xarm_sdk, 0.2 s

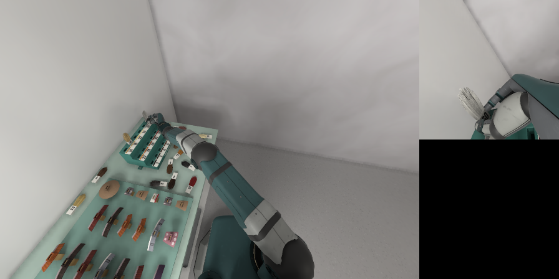R 576 722 121, 0 97 -25, 100 0 1, 11, tips 16 28 125, 15 63 126, 7 44 66. Base. Head 13 50. Camera 15 191 715, 63 15 -77, 23 -97 0
arm.set_servo_cartesian([575.9, 721.9, 121.1, 178.8, -75.4, 91.2])
arm.set_gripper_position(93)
arm.move_thumb(15.5, 28.4, 124.6)
arm.move_index(15.4, 63.4, 126.1)
arm.move_middle(6.7, 44.4, 66.2)
base.move(0.0, 0.0, 0.0)
head.move(13.3, 50.0)

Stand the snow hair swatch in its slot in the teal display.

arm.set_servo_cartesian([575.9, 721.8, 119.9, 179.0, -75.4, 91.2])
arm.set_gripper_position(97)
arm.move_thumb(15.5, 27.4, 124.6)
arm.move_index(15.4, 64.4, 126.1)
arm.move_middle(6.7, 44.5, 66.4)
base.move(-0.1, 0.0, 0.0)
